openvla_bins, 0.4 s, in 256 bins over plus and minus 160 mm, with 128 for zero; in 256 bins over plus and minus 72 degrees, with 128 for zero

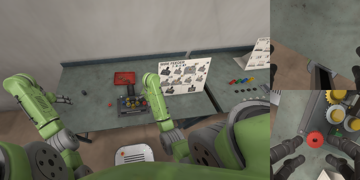R 85 84 775, 0 53 85, -54 -71 45, 37, tips 18 -26 146, 18 26 146, -18 26 146, -18 -25 147. L -473 109 655, 0 53 85, 80 -51 32, 126, tips 18 74 147, 18 -74 147, -18 -74 147, -18 74 147. Base. Head -8 58. Camera 830, 0 -53 -85

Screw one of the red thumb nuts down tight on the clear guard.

122 124 131 128 99 80 74 128 128 128 128 128 128 128 128 128 128 128 128 128 128 128 128 128 128 255 128 128 128 128 128 128 128 128 128 128 128 128 128 128 128 128 128
